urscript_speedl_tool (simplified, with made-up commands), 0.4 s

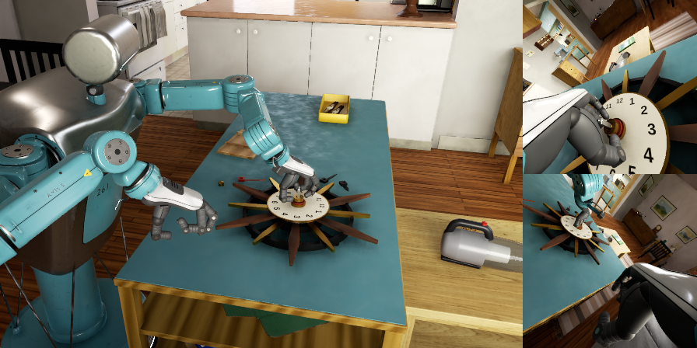R -136 492 673, 0 100 0, 98 0 22, 28, tips 16 17 107, 17 77 107, 6 44 74. L 103 601 994, 0 100 0, -88 0 -48, 20, tips 16 -22 106, 17 -71 108, 7 -43 74. Base. Camera 655, 1 47 88, 100 -1 0

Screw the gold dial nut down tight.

right: speedl(in_tool([0.000, 0.000, 0.000, 0.00, 0.00, 0.00]), a=5)
right: rq_move(179)
right: set_thumb([0.000, 0.000, 0.000])
right: set_index([0.000, 0.000, 0.000])
right: set_middle([0.000, 0.000, 0.000])
left: speedl(in_tool([-0.002, 0.006, 0.000, 0.00, 0.00, -1.19]), a=5)
left: rq_move(222)
left: set_thumb([0.002, -0.013, 0.000])
left: set_index([0.002, 0.014, 0.000])
left: set_middle([0.000, 0.000, 0.000])
set_base([0.000, 0.000, 0.000])
